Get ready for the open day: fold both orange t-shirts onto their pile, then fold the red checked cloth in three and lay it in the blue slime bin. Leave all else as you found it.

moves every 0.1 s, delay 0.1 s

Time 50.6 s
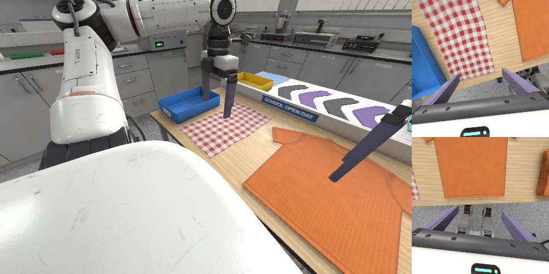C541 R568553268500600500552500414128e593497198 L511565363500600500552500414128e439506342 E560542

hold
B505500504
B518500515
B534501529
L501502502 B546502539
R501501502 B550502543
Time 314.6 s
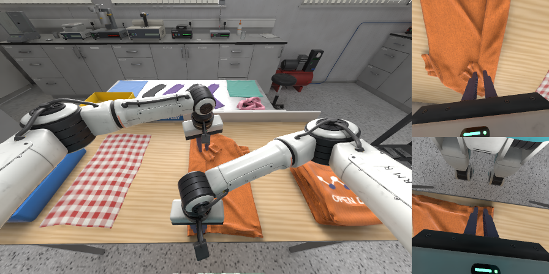C545 R498634274500600495400500498015e568554301 L499614344500598518404505473017e432545300 E500546

hold
hold
R499501500
R496501500
R494502500
R492502500
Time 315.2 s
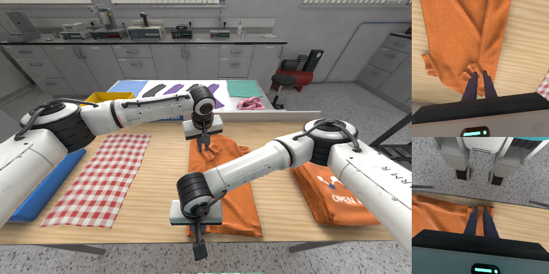C545 R497635274500600495400500498015e568555301 L499614344500598518404505473017e432545300 E500546

R491502500
R490502500
R489503501
R490503501
R491503501
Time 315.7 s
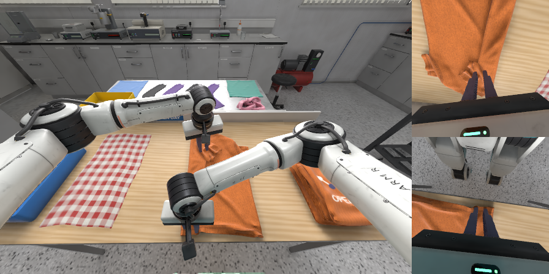C545 R491636275500600495400500498015e562556301 L499614344500598518404505473017e432545300 E500546

R492502500
R494502500
hold
hold
hold
R500500499 L500500501499500500514
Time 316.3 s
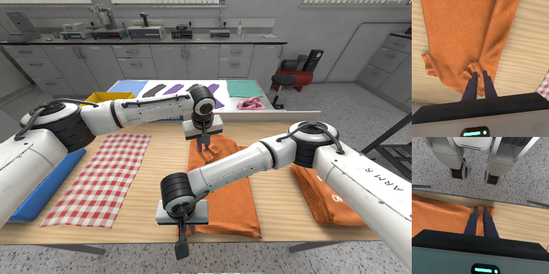C545 R489636275500600495400500498015e559556300 L499614344500598518404505473017e432545300 E500546

R501497499 L499500502
R501495499 L499500502
R501493499 L499499501
R502492499 L499499501499501500500
R503492500 L498499501
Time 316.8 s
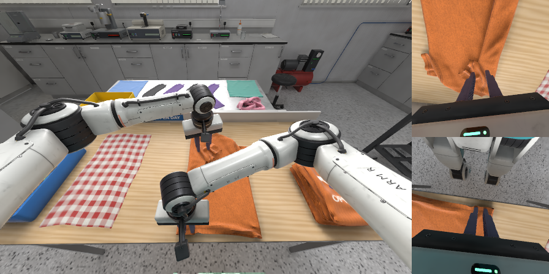C545 R489634274500600495400500498015e560555301 L499614344500599517404504473031e432545300 E500546

R504492500 L498500500499501500500
R505491500 L497499499
R507490500 L496499498499501500500
R509490501 L496499496
R512490502 L495499493499501501500
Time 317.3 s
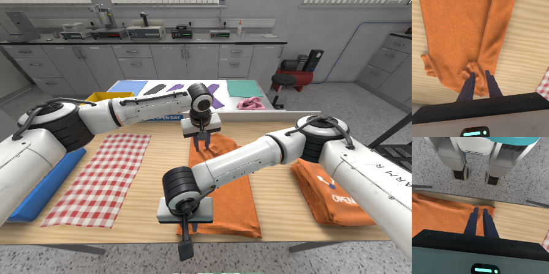C545 R491629274500600495400499498015e563552301 L498614344500599515403504475031e431545300 E500546

R515489503 L493499491498501501500
R520488505 L492498488497500500500
R524488506500498500500 L491498485497499500500
R528488508500497500500 L490498481496499500500
R531488510500497499500 L489498478496500500500
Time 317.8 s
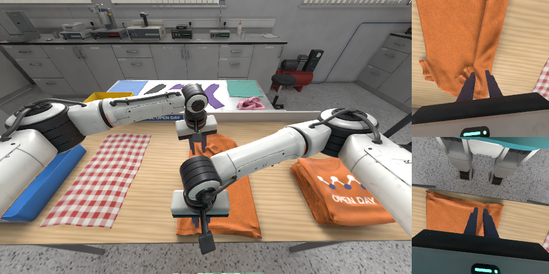C545 R501622276499600495400499497015e573548302 L494613338500599512403503475031e426545299 E500546

R534489513500497499500 L490498474496500500500
R536489516499497499500 L491498472495499500500
R537490520499497500500 L493499470495499500500
R537491524500497500500 L496500468495500500500e491499497
R537493528501497499500 L501501468496501500500
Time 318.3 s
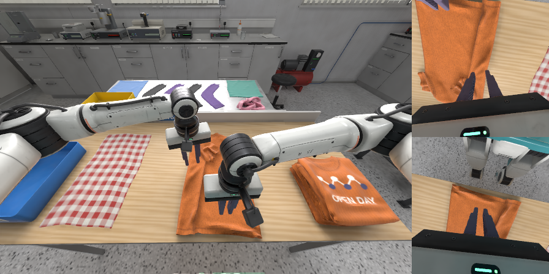C545 R520616285500600495400499491015e595542297 L489612323500600504403501474031e418546296 E500546

R536494534 L505501467496501500500
R533496538 L510503467496502500500
R530498541501500500500 L515504467496503500500
R527500544502500500500e512496491 L518505468497503500500
R524501546503500500500e505494496 L521505470497503500500
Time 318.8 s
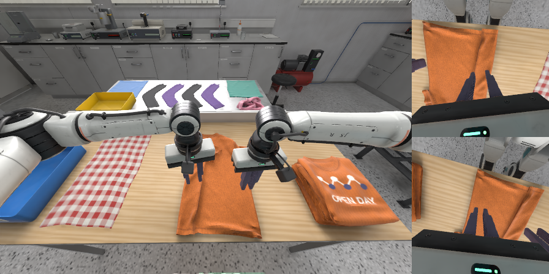C545 R539613304500600495401499488015e611539287 L493613305501600497403500477031e418548296 E500546

R520503546e500498500 L523505472497503500500
R516504545502500500500 L525506473497503499500
R512504543 L526506476497503499500
R508505540502500500500 L527506480497503500500
R503506537503500500500 L526506483
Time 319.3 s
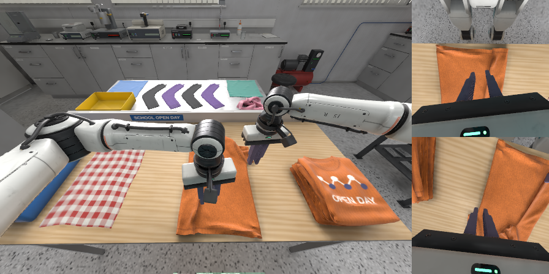C545 R549614330499600498401499488015e610538288 L506616290501600492401499483031e431552299 E500546

R499506535503500501500 L525506485499501500500
R496505531 L525506487
R494506528502500501500 L524506489500501501500
R492506525502500501500 L523506492
R491506523502500501500 L522506494499501501500
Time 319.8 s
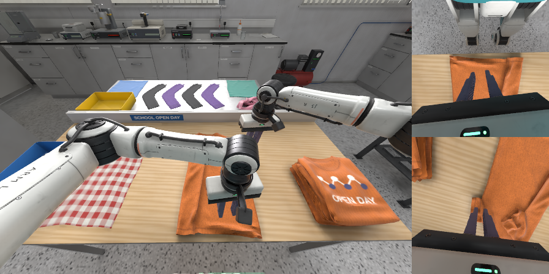C545 R548618348498600501401498488015e601541293 L521619282499600490401497486031e447554299 E500546

R489505522502500501500 L520505494
R489505520502500501500 L519504495
R489505518502500501500 L519504496500501500500
R490505517502500501500 L518505497e520498496
R490505516 L517505497500500501500
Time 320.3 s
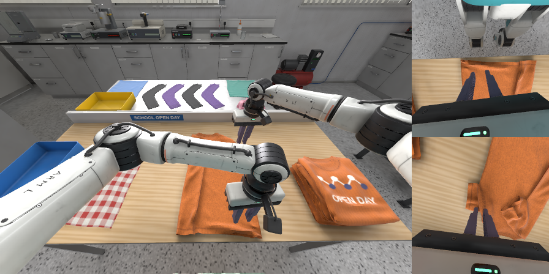C545 R543621360496600503401496488015e591543298 L532622279497599489401496487031e460556297 E500546

R491504513501500501500 L514503498
R494502508 L508501498
hold
hold
hold
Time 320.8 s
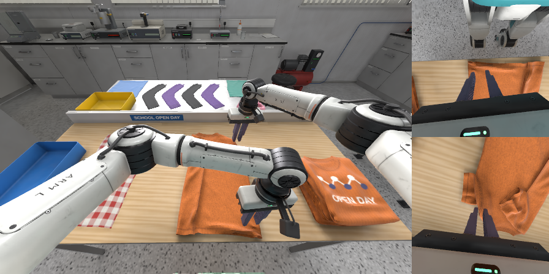C545 R539622365494600504401495488015e584545300 L538624278496599489401494487031e466555295 E500546

B500500499
B500500489
B500500474
R502500500 L501501500500501500500 B500500463
B500500465
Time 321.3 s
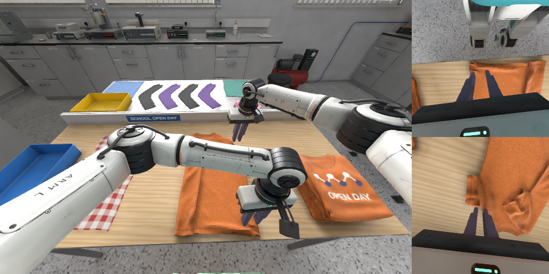C545 R539622365494600504401495488015e584545300 L538623278496599489401495487031e466555295 E500546

B500500480
R497500500
R498500500500500500500
hold
R501500500
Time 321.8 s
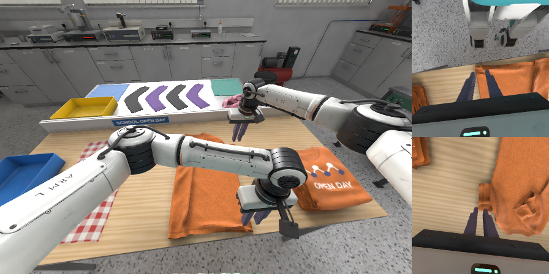C545 R539622365494600504401495488015e584545300 L538624278496599489401495488031e466556295 E500546

hold
hold
R499503500500500500515 L500503499
R498506501 L501506498
R497509501499500500500 L501508497501500500500
R497511501 L501509497
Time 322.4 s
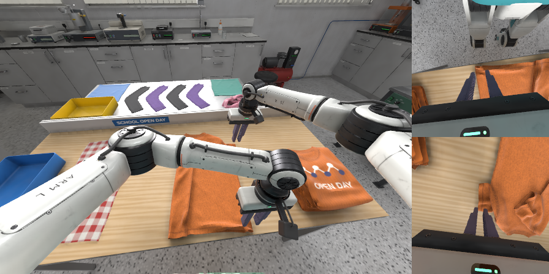C545 R539624365494600504401494488015e583545300 L538625278496599489401495488031e466556295 E500546

R498512501 L501510497501500500500
R498512502500500499500 L501511498
R499513501 L500511499501500500500
R499513501 L500511499
R500512501 L500511499501500500500
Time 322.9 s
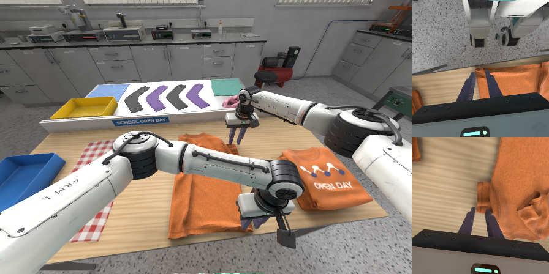C545 R537630366495600503401495488030e579549301 L538631277496599491401495488031e467559294 E500546

R500511500 L500510500
R500509500 L500508500501500500500
R500507500 L500507500
R500504500 L500504500
hold
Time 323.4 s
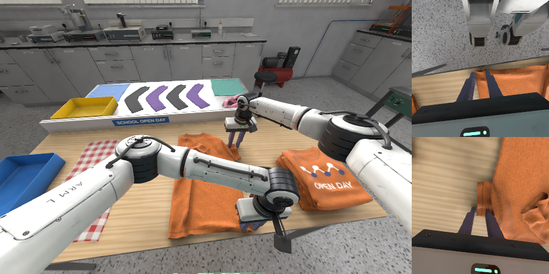C545 R537636366495600503401495488030e578552300 L538636276496600492401495488031e467561293 E500546

hold
hold
R500502500 L500501500
R500504500 L500502500
R499505500
R499507500 L500502500
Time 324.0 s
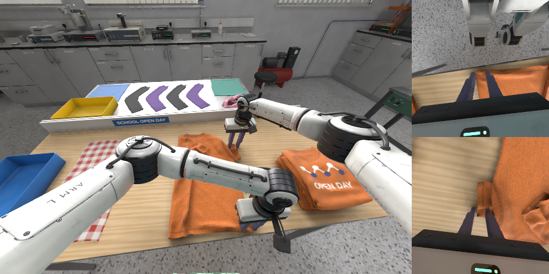C545 R537637366495600504401495488030e577552301 L539636277496600493401495488031e467561293 E500546

hold
L500502500
hold
hold
R499506500499500501495 L500502500500500500495
hold
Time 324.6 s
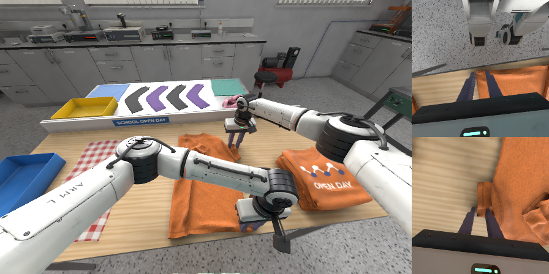C545 R537637366495600503401495488030e577552301 L539636277496600493401495488031e467561293 E500546

R499505500
R499505500501500500495 L500502500499500500495
hold
R501506500500500500495 L500503500500500500495
hold
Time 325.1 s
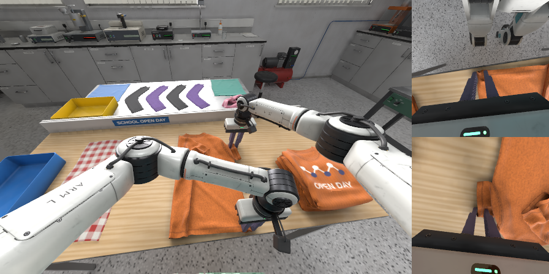C545 R537637367494600503401495488016e577552301 L539636277496600493401495488016e468561293 E500546

R502506500500500500495 L500502500500500500495
hold
R502506499500500499497 L500502500499500500497
hold
R503506500499500499497 L501503501500500500497
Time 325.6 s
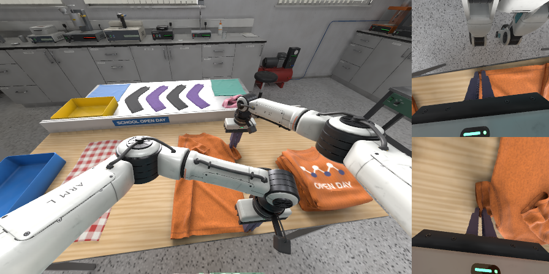C545 R537636367494600503401494488009e577552301 L538636277496600493401495488008e468561293 E500546

hold
R502507499500500500497
L500503500
hold
R502506499
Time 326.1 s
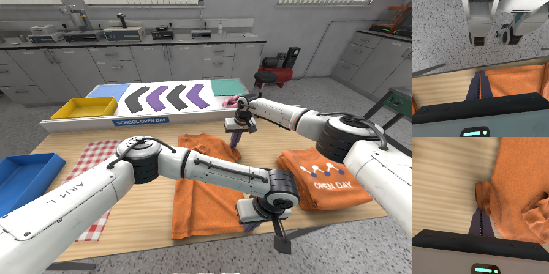C545 R537636367494600503401494488003e577552301 L539636277495600493401495488005e468561293 E500546

hold
R502506499499500499505
hold
hold
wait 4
R507504499500503501500 L500501500499500500500
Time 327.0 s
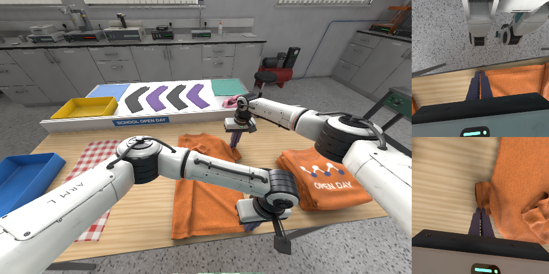C545 R537636367494600503401494488003e576552301 L539636277495600493401495488005e468561293 E500546

R513502500500507502500 L501500501
R517499500499509503500 L501499501499500500500
R517496500499510503500 L501497500499501500500
R516493500499511503500 L500496500499501499500
R515490500499512504500 L500496500499500499500
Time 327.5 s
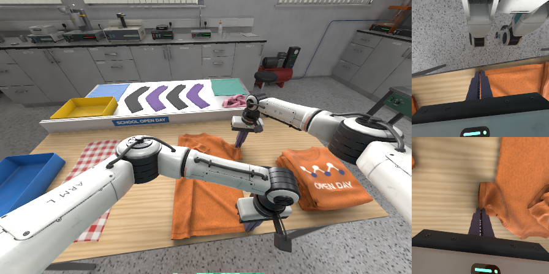C545 R544635366490599503401490503003e583552299 L539635276496600492401495489005e468561293 E500546

R513489500499512504500 L500496500
R511488501499511504500 L499496500499500499500
R507487501499510504500 L498496500499500498500
R503486500499509504500 L498496500499500498500
R501486500499508503500 L498496500499500498500
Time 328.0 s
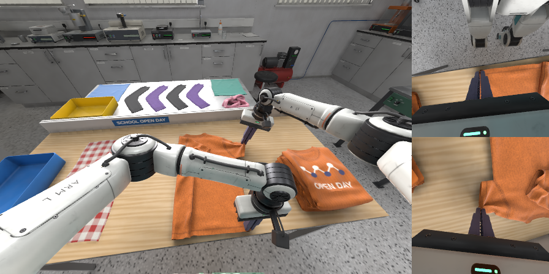C545 R549629367483598504404483524003e592550297 L538633276498599490401497488004e465561294 E500546

R501487500500508503500 L498496500499500498500
R499488500500507503500 L498496499
R499490500500506502500 L498497499500500499500
R499494500 L499499500
hold
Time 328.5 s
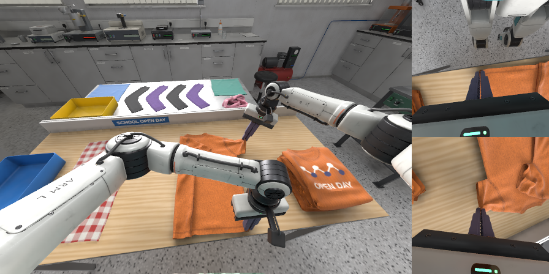C545 R549622367479598507409478536003e596547295 L537631276501599489401500488004e462560295 E500546

hold
hold
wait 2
R496496500501499500500 L499499500500500498500
R492491499502497499500 L497498499500500496500
R490487499503496498500 L496497499500500495500
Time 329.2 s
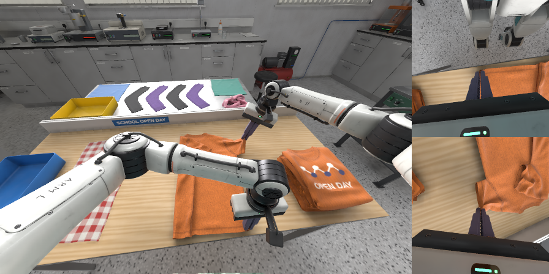C545 R548621367479598507409478535003e596547295 L537631276503599489401502488004e461560295 E500546

R489487499504495498500 L496497500500500496500
R488487499504495498500 L496497500500500496500
R486486498504495498500 L495496500500500495500
R483486498504495497500 L494496500500500494500
R481486498504494497500 L494497499500500494500
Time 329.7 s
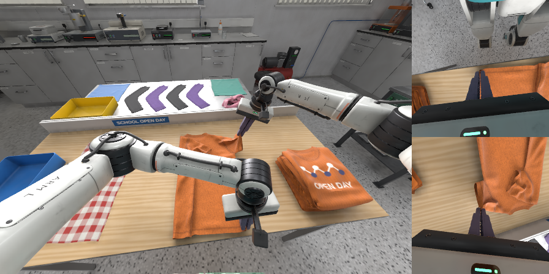C545 R541613366482598513405480524003e597543296 L534629276512599490401511488004e453561296 E500546

R478487497505491495500 L494497499500500493500
R475487497507489493500 L494497499500500492500
R472488496508488492500 L492497499500500491500
R469491496508487491500 L491497499501500491500
R467495496508487491500 L491498499501500491500
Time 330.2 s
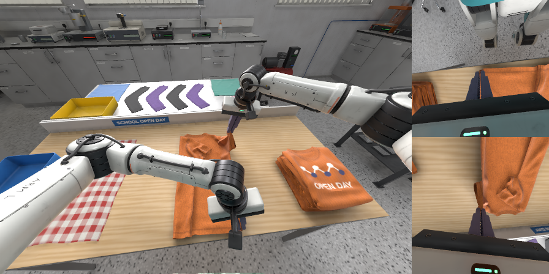C545 R527606364491597523401490503003e591538298 L530627276527596491404526488004e440563296 E500546

R466498496508487491500 L491499499501500491500
R465501496507486492500 L491501499501500490500
R464505495507486491500 L491502499501500490500
R464510496507487491500 L491502498500500491500
R466513496506487491500 L491503499500500491500
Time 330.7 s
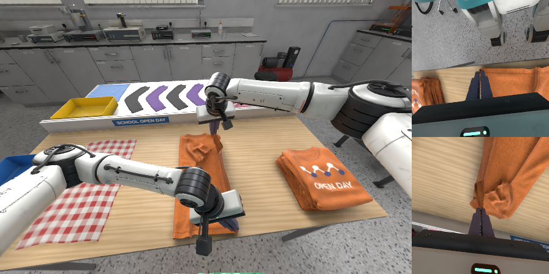C545 R508607361500593536403509477003e576536302 L525627275544589493411543489004e423567292 E500546

R469515496506487492500 L492504499501500491500
R471517496506488492500 L492504499501500491500
R476518497505490494500 L493504499501500493500
R479518498503493496500 L494504500501500494500
R482518498502494496500 L496504500501500494500
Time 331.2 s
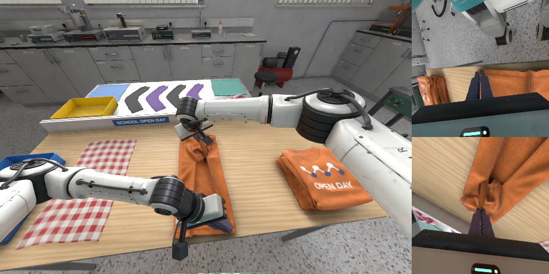C545 R492616359504589546412525459003e559539303 L521629274558582495418557490004e408571283 E500546

R484518498503494496500 L496504499500500494500
R486517499503495497500 L496504499500500495500
R488517499502495497500 L496504500501500495500
R489515499501495497500 L497504500501500496500
R491513499501496498500 L498503499500500496500
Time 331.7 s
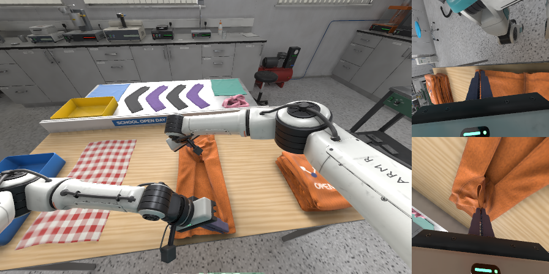C545 R484625358506587549419533452003e549544301 L519631274566575496425565491004e400572277 E500546

R495507499501498499500 L499502500
hold
R500501500
hold
hold
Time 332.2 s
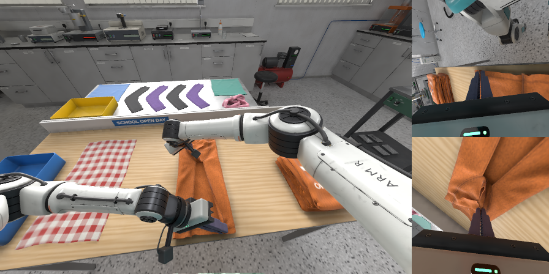C545 R482628358506586551421535450003e546547300 L518632274567574496426567491004e398573275 E500546

hold
R500499500500499500513 L500500500500500500515
hold
R500500500
hold
hold
